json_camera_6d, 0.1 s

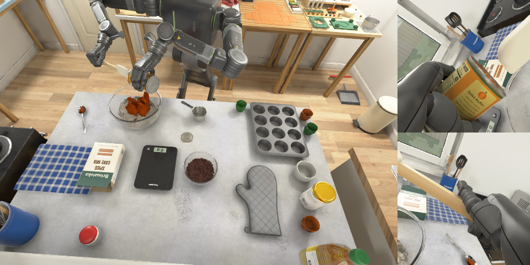R -482 -298 980, 2 93 36, -42 33 -85, 0, tips 65 98 76, 23 44 58, 5 45 53, -13 42 47, -28 38 45. L -230 -200 838, -9 82 57, 67 -37 64, 57, tips 17 -10 124, 21 -84 124, 4 -81 125, -12 -82 121, -28 -87 109. Base. Camera 865, 4 -57 -82
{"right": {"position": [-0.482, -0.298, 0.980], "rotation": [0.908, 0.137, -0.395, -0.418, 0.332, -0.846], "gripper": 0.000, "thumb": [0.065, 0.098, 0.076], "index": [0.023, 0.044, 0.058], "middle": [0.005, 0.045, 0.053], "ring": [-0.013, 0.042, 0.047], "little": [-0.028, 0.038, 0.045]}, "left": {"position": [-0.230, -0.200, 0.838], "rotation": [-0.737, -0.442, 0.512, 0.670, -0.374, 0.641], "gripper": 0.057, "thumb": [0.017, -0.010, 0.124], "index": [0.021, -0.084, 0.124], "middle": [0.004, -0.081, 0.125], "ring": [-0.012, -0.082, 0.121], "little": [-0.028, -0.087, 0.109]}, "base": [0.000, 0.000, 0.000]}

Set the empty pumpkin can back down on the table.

{"right": {"position": [-0.482, -0.298, 0.980], "rotation": [0.905, 0.138, -0.402, -0.424, 0.332, -0.843], "gripper": 0.000, "thumb": [0.064, 0.095, 0.079], "index": [0.023, 0.045, 0.056], "middle": [0.006, 0.047, 0.053], "ring": [-0.012, 0.043, 0.047], "little": [-0.028, 0.038, 0.045]}, "left": {"position": [-0.230, -0.200, 0.838], "rotation": [-0.737, -0.442, 0.511, 0.669, -0.372, 0.643], "gripper": 0.042, "thumb": [0.019, -0.050, 0.115], "index": [0.020, -0.060, 0.121], "middle": [0.004, -0.070, 0.123], "ring": [-0.013, -0.078, 0.121], "little": [-0.028, -0.086, 0.110]}, "base": [0.000, 0.000, 0.000]}
